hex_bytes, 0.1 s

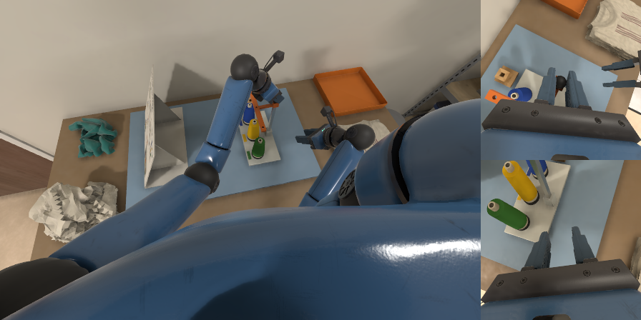R 249 618 390, -40 77 50, 78 0 62, 38. L 136 511 494, 56 76 32, 49 1 -87, 21. Base. Camera 790, 0 91 42, 100 0 0

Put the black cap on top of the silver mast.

8008008008008008009797EA802820800800800E3D800800800
